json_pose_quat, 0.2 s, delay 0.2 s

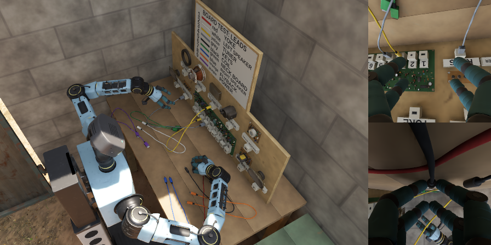R 473 17 28, -9 84 -53, -99 -10 0, 10, tips 18 -10 131, 19 16 131, -19 6 131, -19 -8 131. L 492 370 157, 71 -13 -70, 17 99 0, 65, tips 19 40 131, 19 -41 131, -19 -41 131, -19 40 131. Base. Camera 14 -727 1318, 31 59 -75, 89 -46 0
{"right": {"position": [0.473, 0.017, 0.028], "rotation": [0.324, -0.650, 0.586, 0.361], "gripper": 0.010, "thumb": [0.018, -0.010, 0.131], "index": [0.019, 0.016, 0.131], "middle": [-0.019, 0.006, 0.131], "ring": [-0.019, -0.008, 0.131]}, "left": {"position": [0.492, 0.370, 0.157], "rotation": [0.388, 0.078, 0.918, -0.035], "gripper": 0.065, "thumb": [0.019, 0.040, 0.131], "index": [0.019, -0.041, 0.131], "middle": [-0.019, -0.041, 0.131], "ring": [-0.019, 0.040, 0.131]}, "base": [0.000, 0.000, 0.000]}

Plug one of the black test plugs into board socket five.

{"right": {"position": [0.474, 0.017, 0.025], "rotation": [0.324, -0.650, 0.586, 0.360], "gripper": 0.000, "thumb": [0.018, -0.004, 0.129], "index": [0.019, 0.007, 0.128], "middle": [-0.019, -0.002, 0.128], "ring": [-0.019, -0.001, 0.127]}, "left": {"position": [0.493, 0.370, 0.157], "thumb": [0.019, 0.041, 0.131], "ring": [-0.019, 0.042, 0.131]}}
